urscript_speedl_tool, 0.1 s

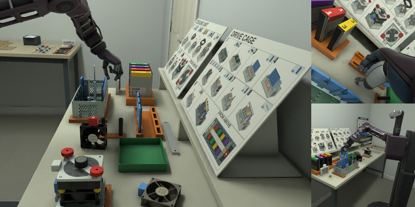R -157 304 1025, -2 100 0, 100 2 8, 17, tips 12 24 104, 20 54 106, 5 54 105, -8 34 55, -18 33 50. Base. Camera 458, 2 37 93, 100 -6 0

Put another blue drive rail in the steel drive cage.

speedl(in_tool([-0.141, 0.182, -0.006, 0.03, 0.00, -0.07]), a=5)
rq_move(201)
set_thumb([0.000, 0.000, 0.000])
set_index([0.000, 0.000, 0.000])
set_middle([0.000, 0.000, 0.000])
set_ring([0.000, 0.000, 0.000])
set_little([0.000, 0.000, 0.000])
set_base([0.000, 0.000, 0.00])
